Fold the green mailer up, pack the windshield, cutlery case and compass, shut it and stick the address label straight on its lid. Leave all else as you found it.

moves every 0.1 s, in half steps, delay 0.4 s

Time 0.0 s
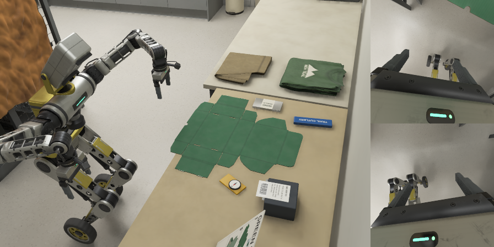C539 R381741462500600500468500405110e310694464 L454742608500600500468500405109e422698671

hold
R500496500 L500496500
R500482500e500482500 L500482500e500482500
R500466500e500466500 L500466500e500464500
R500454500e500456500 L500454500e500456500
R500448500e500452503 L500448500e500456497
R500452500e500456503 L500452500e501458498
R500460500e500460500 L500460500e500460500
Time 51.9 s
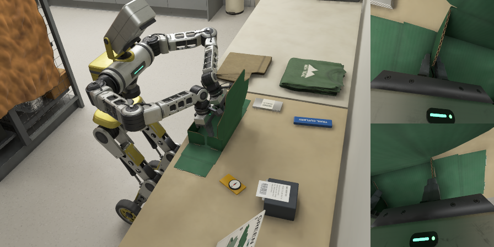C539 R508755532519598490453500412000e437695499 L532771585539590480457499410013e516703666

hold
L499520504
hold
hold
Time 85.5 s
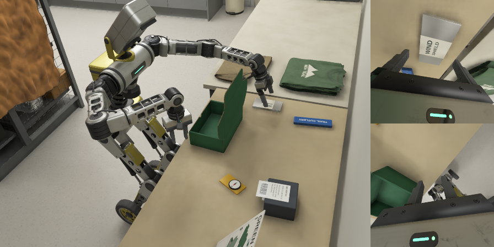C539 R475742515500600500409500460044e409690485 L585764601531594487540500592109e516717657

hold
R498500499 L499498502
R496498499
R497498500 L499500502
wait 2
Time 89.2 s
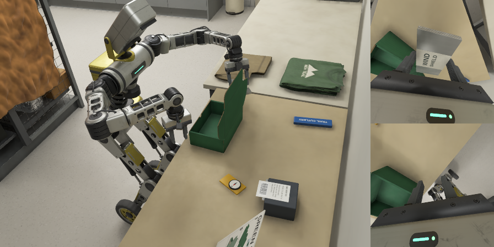C539 R474741515500600500409500460044e408690485 L544746610504594466600499509075e508712689

L451498407498524499500
L452500406500510500500
L454502407
L454508410
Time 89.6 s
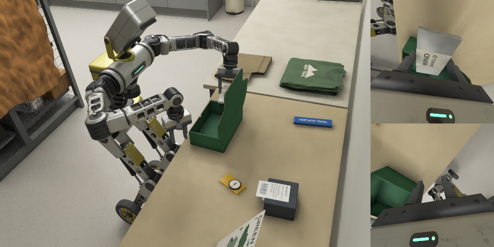C539 R474741515500600500409500460044e408690485 L531746592487594468593500462075e514714672

L457522417
L470554439
L485582467
L497586488
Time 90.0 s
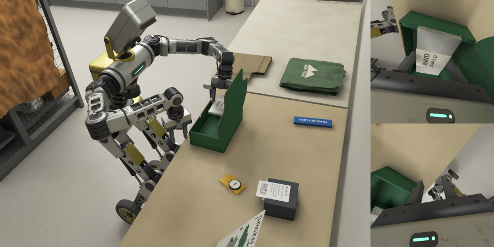C539 R474741515500600500409500460044e408690485 L522747574485594470590500456075e516714658

L500576497
L500556500
L500538500500500500510
L502516501
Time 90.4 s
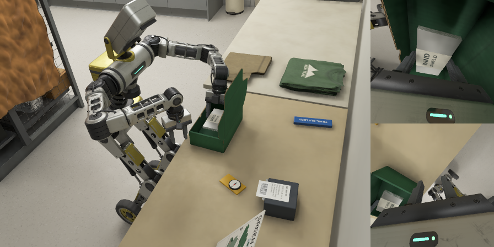C539 R474741515500600500409500460044e408690485 L516757560485594470590500456075e515719647

hold
L500500500
hold
hold
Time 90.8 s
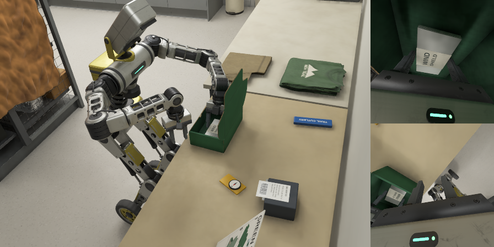C539 R474741515500600500409500460044e408690485 L516771560485594469590500456085e513725648

hold
L500472500
L500444500
L503418502
L505406511
L515410531
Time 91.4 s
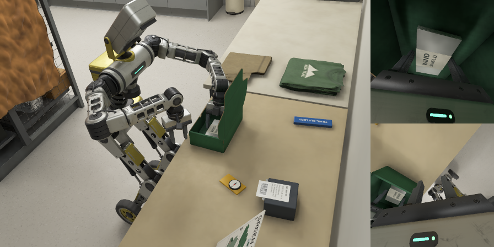C539 R474741515500600500409500460044e408690485 L516771560485594470590500456085e513724647

L527426554
L539452575504500498500
L544474589508502496500
L546484593512500494500
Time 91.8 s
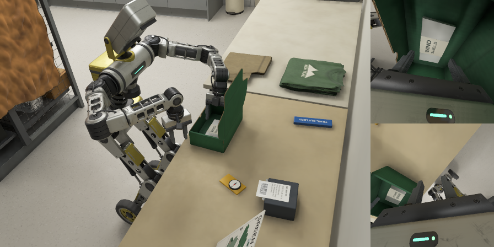C539 R474741515500600500409500460044e408690485 L516755561485594469590500456085e515718647

L546488593514500495460
L546488593514500495460
L546486593515500493476
L546486593515500493500
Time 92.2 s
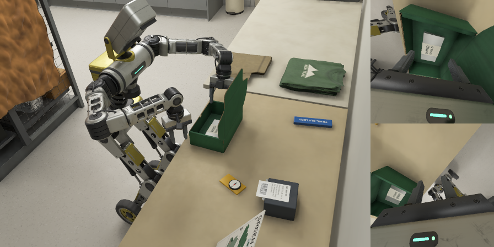C539 R474741515500600500409500460044e408690485 L524743576487595472590500456085e516712659

L547488591515500493500
L549488593512500494500
L546488593512500494500
L546488593515500493500
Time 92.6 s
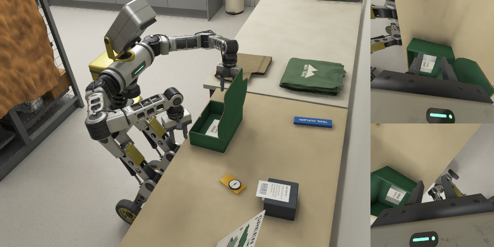C539 R474741515500600500409500460044e408690485 L535740599492598483590500456043e514708673

L546488590515500493500e486474539
L537488574512500494500e488472531
L528490557508500496500e489482522
L515496531e495494511
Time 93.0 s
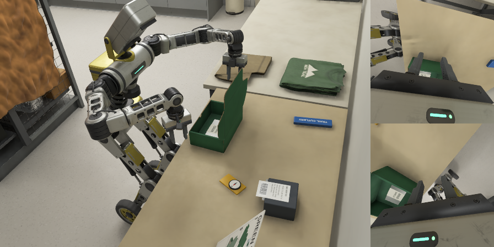C539 R474741515500600500409500460044e408690485 L545737619496600492590500456043e512705683

Le498496503
hold
hold
B501500499
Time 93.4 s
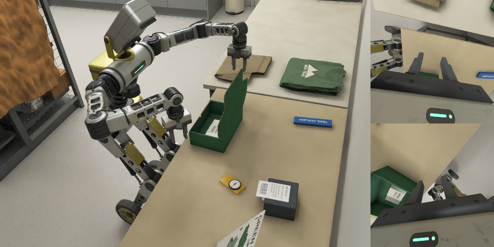C539 R474741515500600500409500460044e408689485 L552735633500600499590500456043e510701688

B508500491
B522500477
B538499462
R501504496 L505504494 B550498451
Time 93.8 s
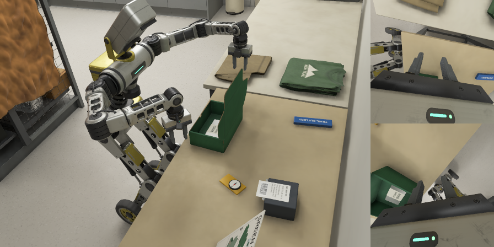C539 R474741515500600500409500460044e408690485 L552735634500600500590500456043e509701688

B555497445
B555497445
B549497450
B538498461
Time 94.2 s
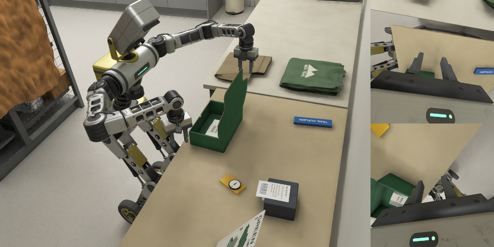C539 R476741504500600500406500467044e408690478 L564735616500600500586500449043e529701670

B523499476
hold
R502498504 L498498506
R500498503
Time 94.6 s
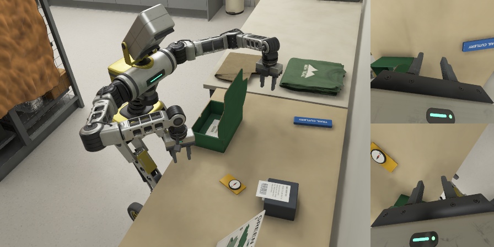C539 R477742484500600500402500481044e406690470 L580735582499600500577500437043e550701645

hold
hold
hold
R530502500500492500500 L518504496493478502500
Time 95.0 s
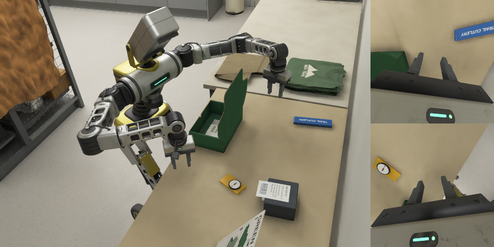C539 R477741478500600500401500485044e406690467 L584735573500600500575500434043e556701636

R563506499500482500500 L540510489485452504500
R592508500500472500500 L561516485479430505500
R606508498500466500540 L572516483474416506500
R614510496498466499540 L576518481471408506500
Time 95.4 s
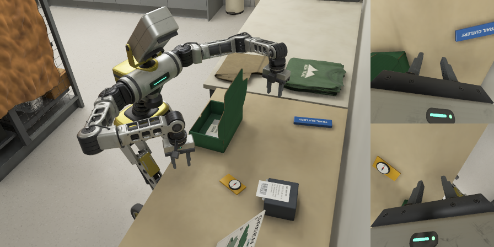C539 R477742478500600500401500485044e408690467 L584735573500600499576500435043e556701636

R618512497498466499524 L579518481472408504535
R616516498498464499500 L577518479472408497500
R608528497500466500500 L577518479474408488500
R580558499500472500500 L576520481476408482500
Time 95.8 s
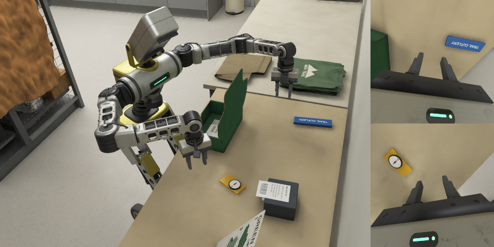C539 R498743478500600501407500464080e429691470 L597738569500598482599497485043e557704636

R547586497498478499500 L574524480478408479500
R520588497 L566532481479410477500
R507568498 L556544484481414479500
R500536500 L534562490486442485500
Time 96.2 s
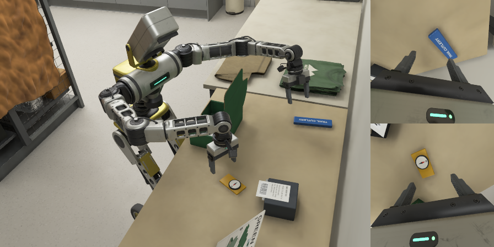C539 R521748478499600501419500442089e451695481 L614743565522593469585497552078e556707635

R500512500 L511574495493474492500
L500564500498492496500
R500500500 L498548499
L498526499
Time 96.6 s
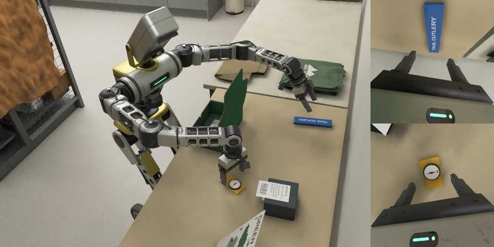C539 R525765477499600500423500436089e454703482 L628751562552583480537499593078e557712630

hold
hold
hold
hold
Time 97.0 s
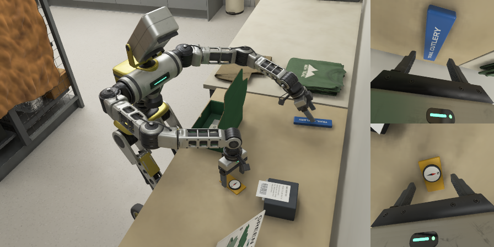C539 R525765477500600500423500436089e454703482 L628764561555582482530500595078e556716630

R497520500 L497518500500496500500
R497538500 L493536500500494500500
R497540500 L494538498
R499528502 L498526499
R500514500 L500514500
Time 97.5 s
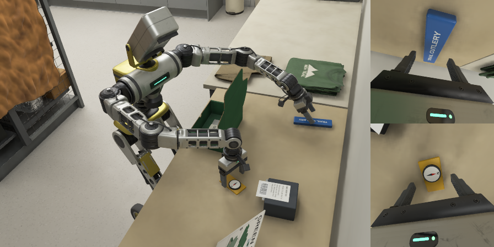C539 R525767477500600500423500436089e454704482 L628765561555582483529500596078e556716630

hold
hold
R500500500500502500461 L500498500500500500463
hold
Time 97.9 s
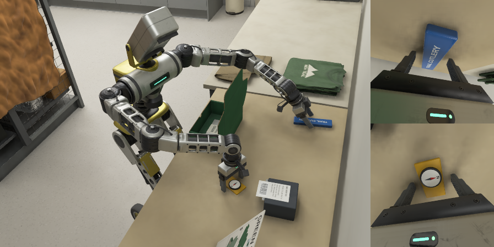C539 R525773478500600500423500436089e454707482 L627771561555582484528500596078e556718629

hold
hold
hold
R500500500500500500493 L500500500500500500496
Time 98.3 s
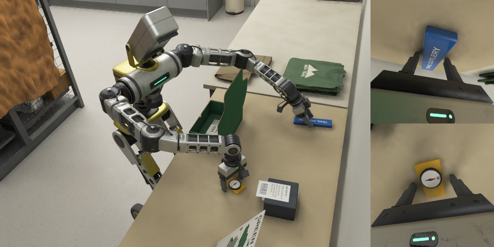C539 R525773477500600500422500437068e454707482 L627771561555582484528500596046e556719629

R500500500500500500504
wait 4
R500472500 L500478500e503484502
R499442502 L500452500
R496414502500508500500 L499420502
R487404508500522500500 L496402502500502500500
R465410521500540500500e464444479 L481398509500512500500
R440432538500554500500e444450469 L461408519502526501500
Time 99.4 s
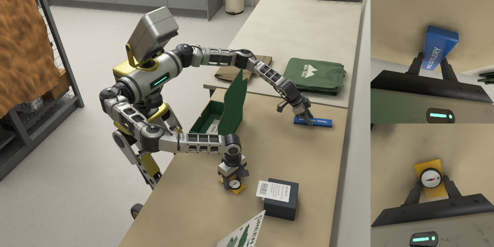C539 R525769477500600500422500437055e453704482 L627768561555582484528500596044e556716630

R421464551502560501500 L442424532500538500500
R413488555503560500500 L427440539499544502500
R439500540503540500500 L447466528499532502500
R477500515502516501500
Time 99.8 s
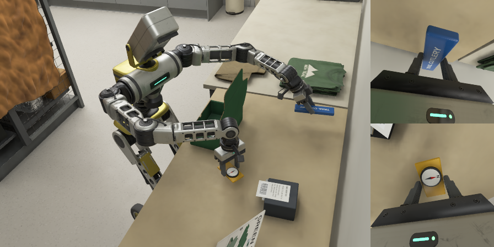C539 R522752480500600499413500450056e449695479 L625750562555582482532500595044e557710633

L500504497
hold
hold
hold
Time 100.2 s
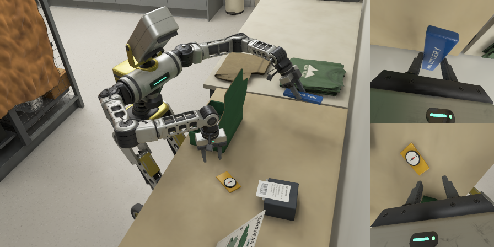C539 R506747490501600500401501487049e435691473 L613737569548582468556500583044e553706649

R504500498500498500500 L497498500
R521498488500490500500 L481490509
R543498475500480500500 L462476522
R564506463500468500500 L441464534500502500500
